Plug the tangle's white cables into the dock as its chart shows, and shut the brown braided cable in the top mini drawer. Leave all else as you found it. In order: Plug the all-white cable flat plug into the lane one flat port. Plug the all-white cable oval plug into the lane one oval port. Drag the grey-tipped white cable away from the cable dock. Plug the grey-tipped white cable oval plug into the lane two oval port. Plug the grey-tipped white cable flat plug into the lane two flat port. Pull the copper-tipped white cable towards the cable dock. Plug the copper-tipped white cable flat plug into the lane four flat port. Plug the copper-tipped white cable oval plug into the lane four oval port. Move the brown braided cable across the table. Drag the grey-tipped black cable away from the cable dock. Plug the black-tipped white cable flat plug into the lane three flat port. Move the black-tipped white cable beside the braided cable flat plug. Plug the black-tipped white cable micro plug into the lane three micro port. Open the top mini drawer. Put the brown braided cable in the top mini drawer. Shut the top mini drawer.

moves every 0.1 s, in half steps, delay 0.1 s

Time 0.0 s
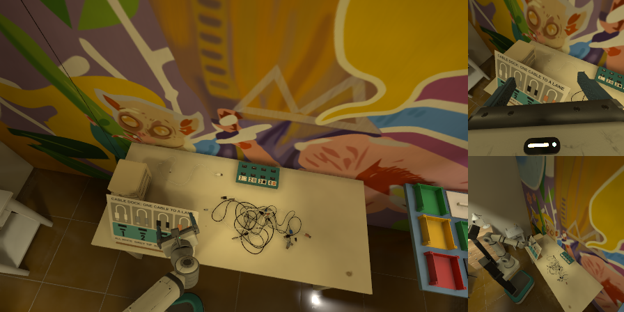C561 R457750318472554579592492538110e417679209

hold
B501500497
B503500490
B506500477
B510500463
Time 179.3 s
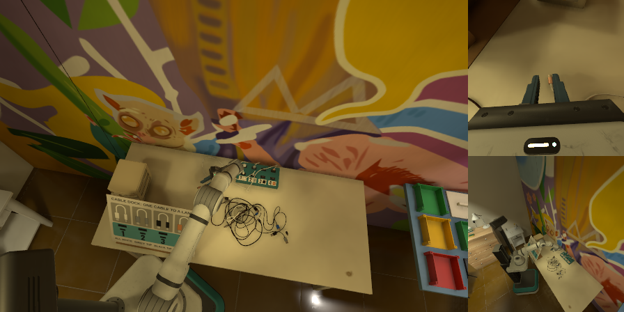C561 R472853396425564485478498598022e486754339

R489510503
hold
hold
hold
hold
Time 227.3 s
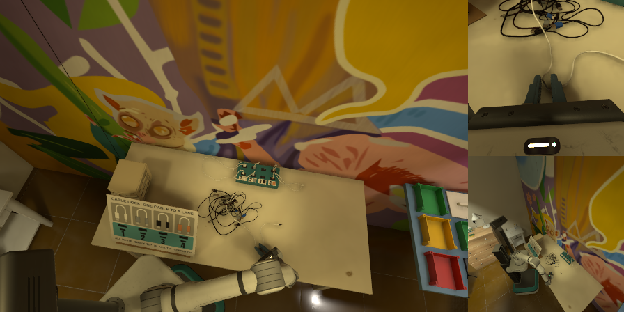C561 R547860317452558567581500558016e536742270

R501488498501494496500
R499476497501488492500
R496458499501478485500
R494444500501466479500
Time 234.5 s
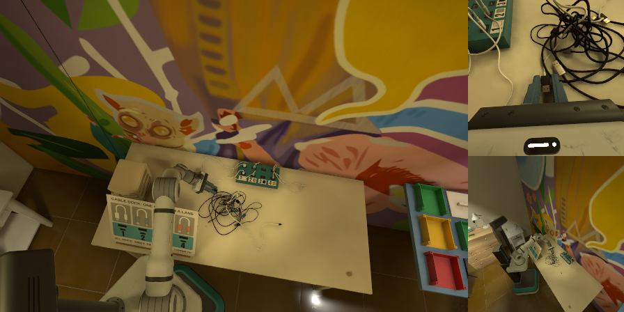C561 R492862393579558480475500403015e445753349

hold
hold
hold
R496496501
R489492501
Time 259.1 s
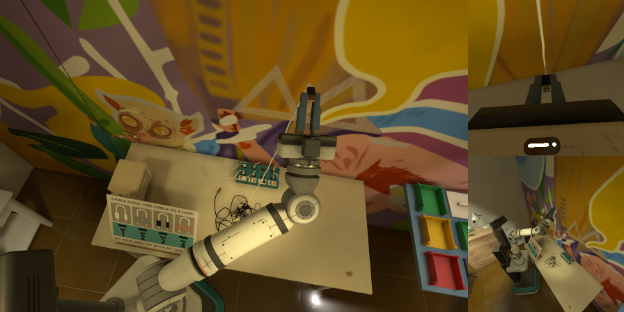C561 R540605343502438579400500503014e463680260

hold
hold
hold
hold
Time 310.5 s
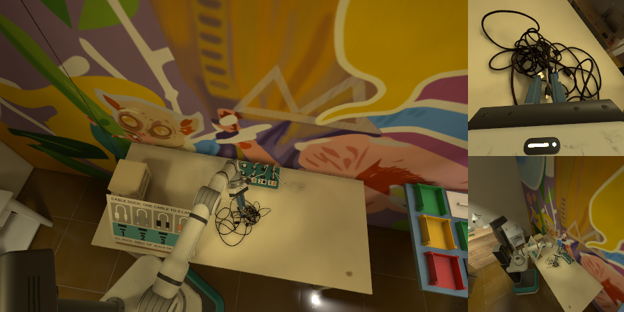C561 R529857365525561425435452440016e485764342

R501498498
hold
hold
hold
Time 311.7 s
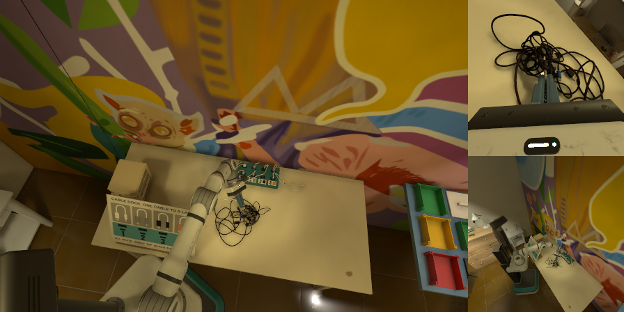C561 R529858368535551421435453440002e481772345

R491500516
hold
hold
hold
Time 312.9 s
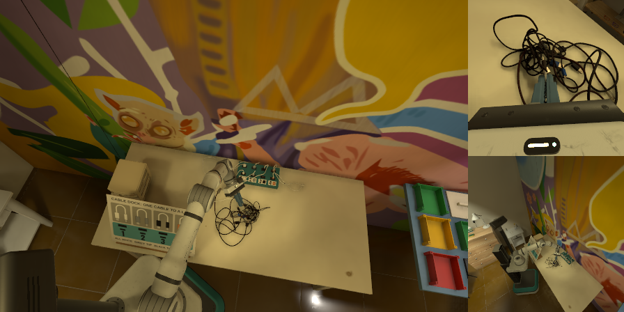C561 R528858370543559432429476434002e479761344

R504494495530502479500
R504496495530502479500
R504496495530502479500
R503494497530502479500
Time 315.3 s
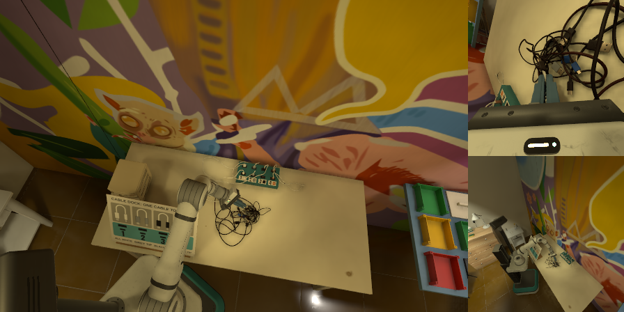C561 R532854368577560480438566459002e473736338

R528486499501528498500
R530488497501530496500
R531490496503532492500
R531490496503530491500
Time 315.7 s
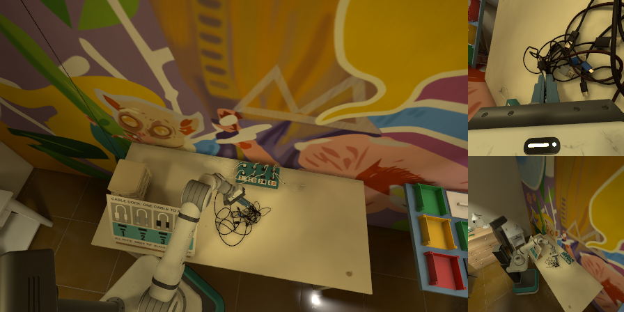C561 R537851367572560465431567472002e477739338

R531492496503528491500
R528494497503526491500
R520496498503518492500
R513496500504512495500
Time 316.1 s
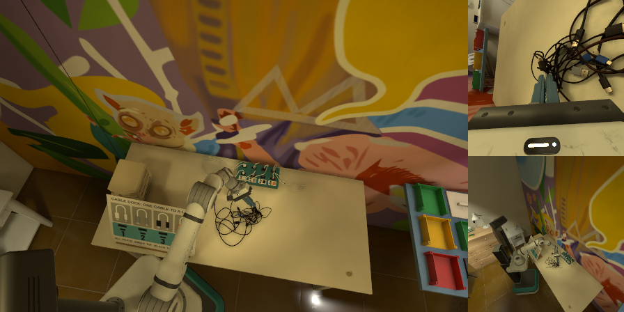C561 R544850367567556451432572489002e481746339

R506498500
hold
hold
hold
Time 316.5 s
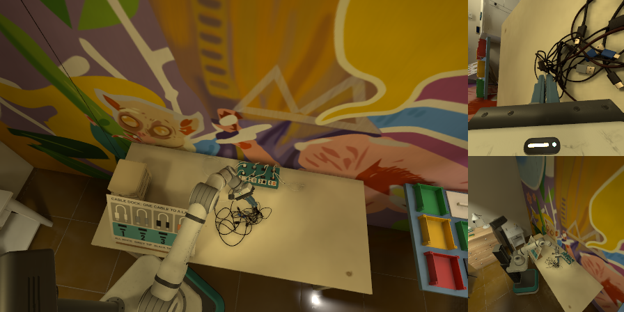C561 R546850367565555449433574494002e482748339

R503496499
R504492499
R504492501
R501496504
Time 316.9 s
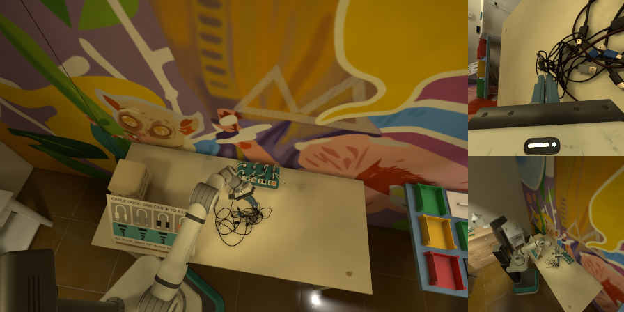C561 R546849367566555449433574494002e483747339

R500498506
R501498511
R499500515
R499502516
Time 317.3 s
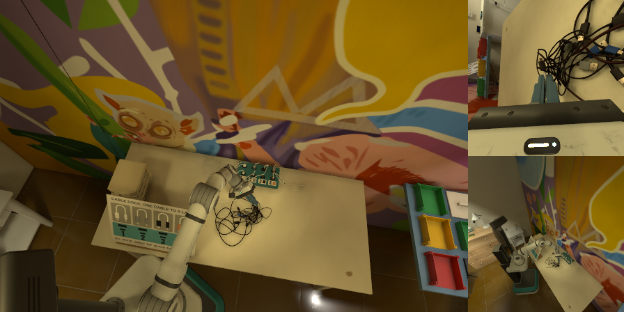C561 R546848368566555449433574494002e482748339

R499504521
R498506525
R496504530
R496502530
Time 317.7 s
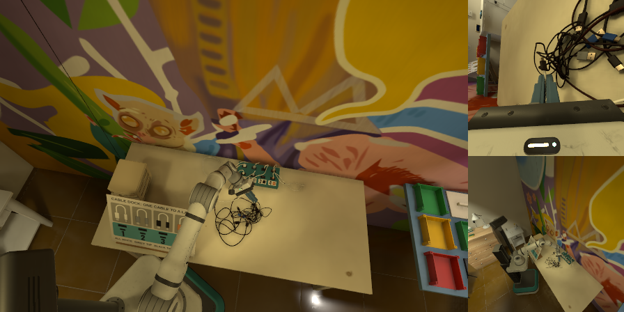C561 R546849373565555449433574494002e482752341

R497500528
R498500525
R497500514
hold
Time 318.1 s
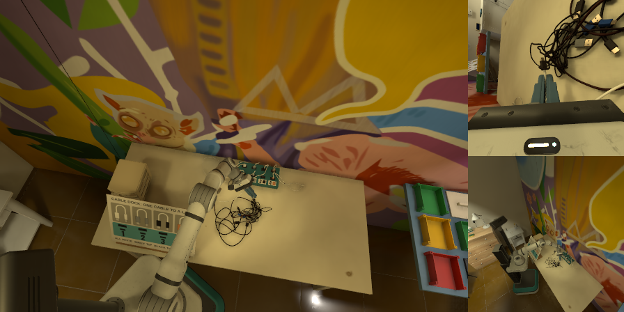C561 R545850379565555448433574494002e481757342

hold
hold
hold
R499498502506498500500
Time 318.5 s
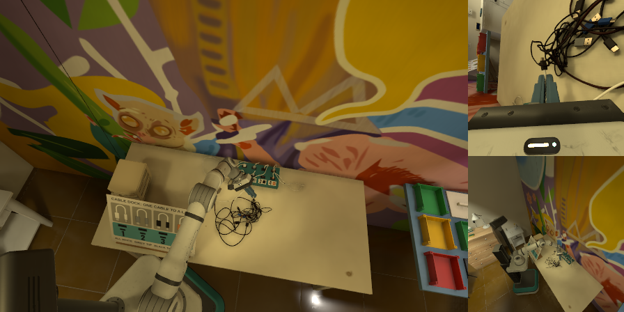C561 R545849379566555449433574494002e480757343

R499498504515496499500
R496494507530494499500
R492492512542492501500
R486488516547488503500
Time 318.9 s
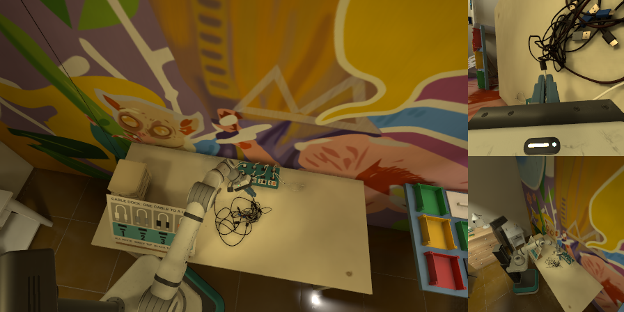C561 R545849381568562461433574503002e480750341

R478486520549486504500
R475482523545484504500
R475480525539482504500
R478486520528486503500
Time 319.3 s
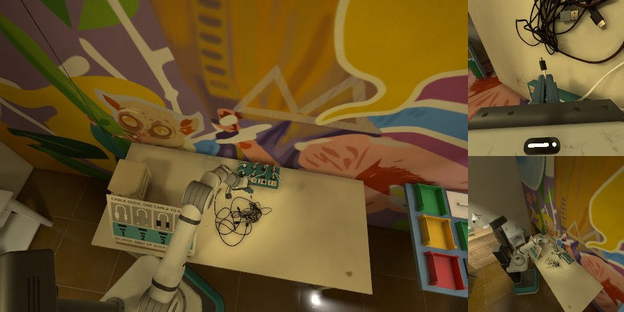C561 R540845385568572492430568521002e478733335

R485490512518492504500
R494496506508496503500
hold
R500500500
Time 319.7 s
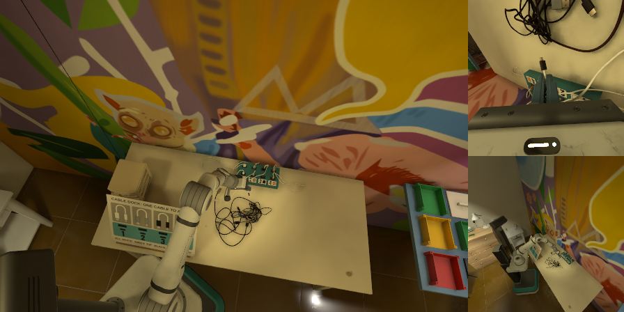C561 R537844388567574504427564524002e477727331

hold
hold
R492502504503496497500
R483504507508492496500
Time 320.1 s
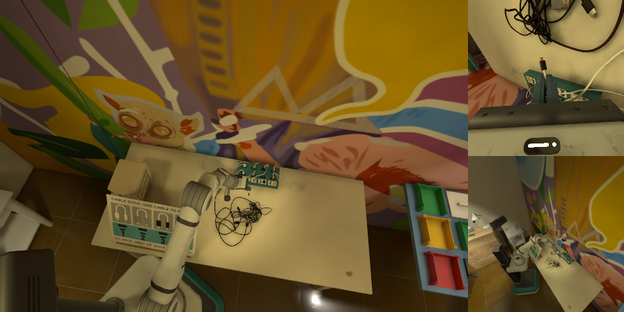C561 R537844388567574505427564524002e477727331

R470508513513488494500
R460512518518484491500
R451516521521480488500
R445518526522476486500
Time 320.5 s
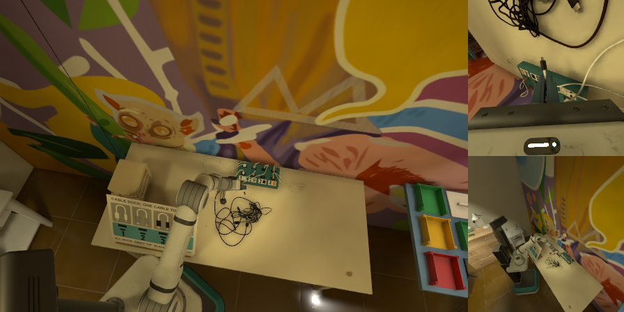C561 R530846391570569519429566524002e473727332

R440518528524474485500
R435520531528472486500
R435522529527472488500
R445524526523476489500
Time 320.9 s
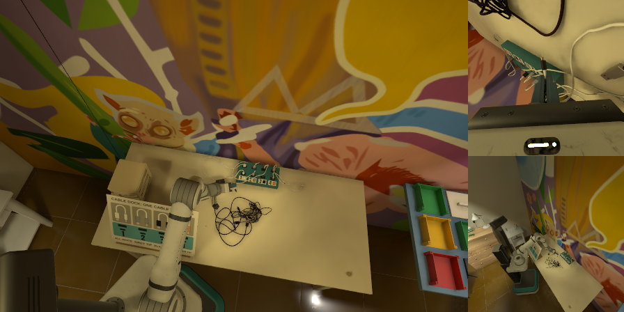C561 R517850397570555545431569523002e467730336

R463528517515484492500
R482528509508492496500
R495520503
R498514499
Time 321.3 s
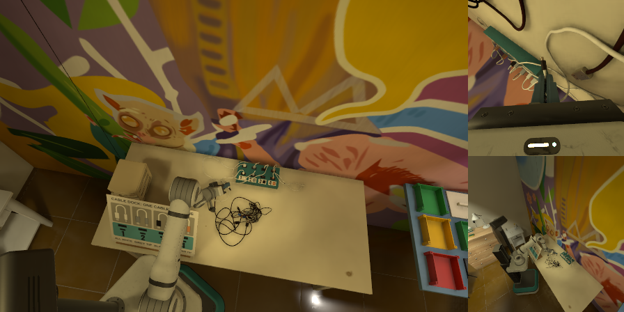C561 R510856400568547557433570523002e464738341

hold
hold
hold
R500500500500500500510
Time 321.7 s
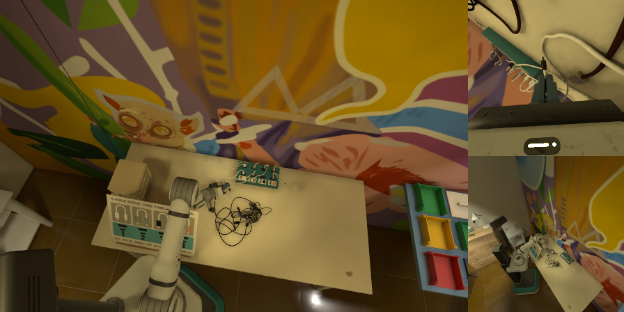C561 R510857400568547557433570522002e464740342

R500500500500500500508
hold
hold
hold
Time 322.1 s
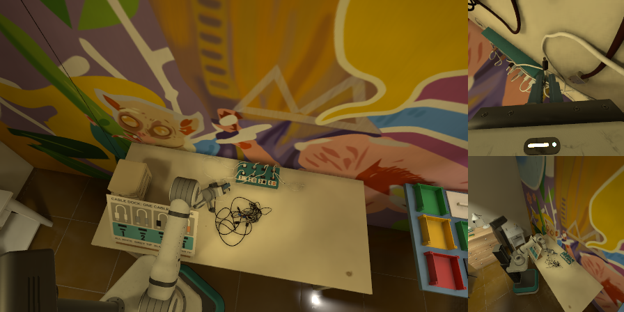C561 R510857400568547557433570522010e464740342

R497498497
R491494491
R485490487
R484486486500500500504
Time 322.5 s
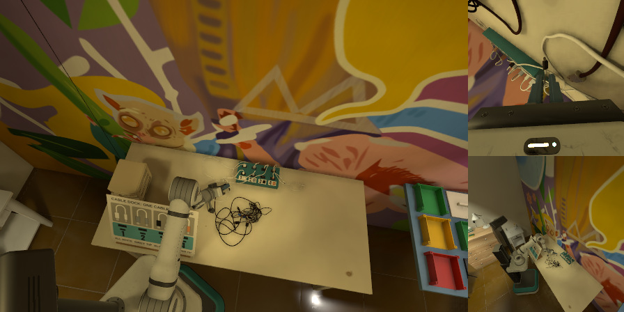C561 R508857399568547557433570522010e464739342

R482478485
R482472485
R487480489
R495492496
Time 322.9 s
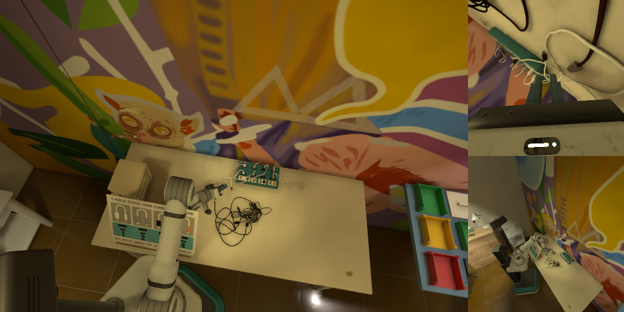C561 R504852396568547557432570522014e461735340

hold
hold
hold
hold
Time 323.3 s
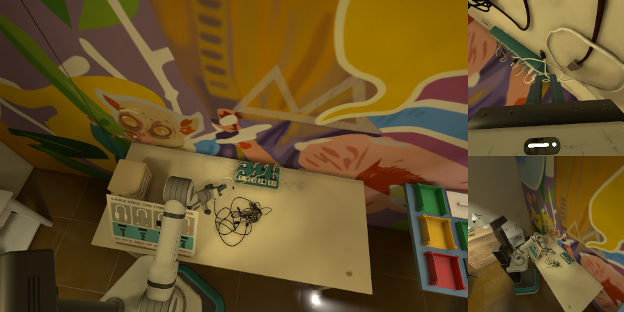C561 R504852396568547557432570522014e460734340

hold
hold
hold
hold
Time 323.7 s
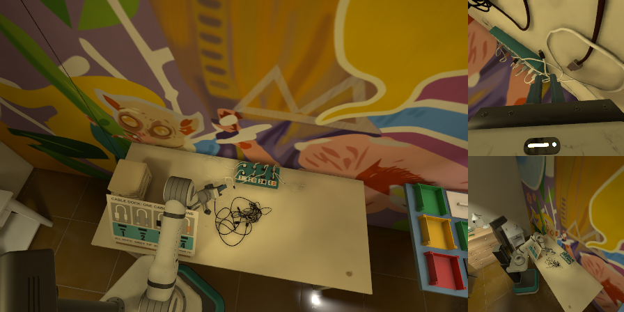C561 R504852396568547557433570522014e460734340

hold
hold
hold
hold
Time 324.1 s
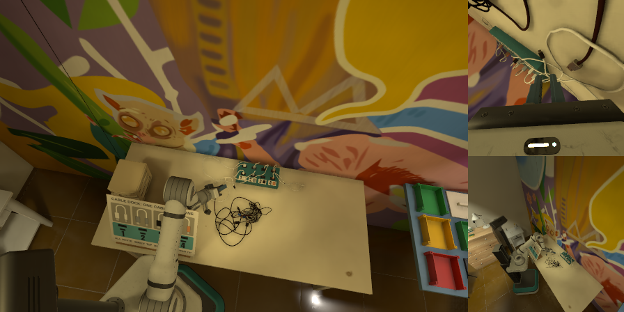C561 R504852396568547557433570522014e460734340

R502498501493498502500
R502498501482498503500
R504498501472496503500
R503500503463496503503
